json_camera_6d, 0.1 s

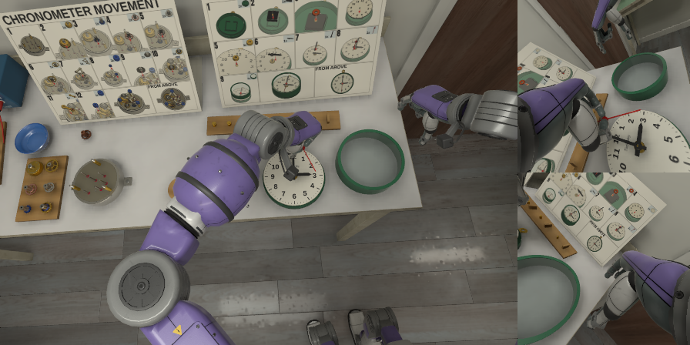R 357 -115 725, 8 33 94, -36 -87 33, 56, tips 15 -2 125, 15 95 125, 6 44 74, -10 40 66. L 103 -60 733, 7 31 95, -75 64 -15, 1, tips 18 -34 107, 19 -55 108, 7 -45 63, -10 -43 56. Base. Camera 777, -8 -32 -94
{"right": {"position": [0.357, -0.115, 0.725], "rotation": [-0.929, 0.367, -0.051, -0.363, -0.871, 0.331], "gripper": 0.056, "thumb": [0.015, -0.002, 0.125], "index": [0.015, 0.095, 0.125], "middle": [0.006, 0.044, 0.074], "ring": [-0.010, 0.040, 0.066]}, "left": {"position": [0.103, -0.060, 0.733], "rotation": [0.652, 0.705, -0.279, -0.755, 0.637, -0.155], "gripper": 0.001, "thumb": [0.018, -0.034, 0.107], "index": [0.019, -0.055, 0.108], "middle": [0.007, -0.045, 0.063], "ring": [-0.010, -0.043, 0.056]}, "base": [0.000, 0.000, 0.000]}

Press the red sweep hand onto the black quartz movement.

{"right": {"position": [0.357, -0.115, 0.725], "rotation": [-0.929, 0.367, -0.050, -0.362, -0.871, 0.331], "gripper": 0.056, "thumb": [0.015, -0.002, 0.125], "index": [0.015, 0.096, 0.125], "middle": [0.006, 0.044, 0.074], "ring": [-0.010, 0.040, 0.066]}, "left": {"position": [0.091, -0.026, 0.744], "rotation": [0.418, 0.850, -0.319, -0.905, 0.419, -0.069], "gripper": 0.001, "thumb": [0.019, -0.040, 0.103], "index": [0.020, -0.049, 0.105], "middle": [0.007, -0.045, 0.063], "ring": [-0.010, -0.042, 0.056]}, "base": [0.000, 0.000, 0.000]}
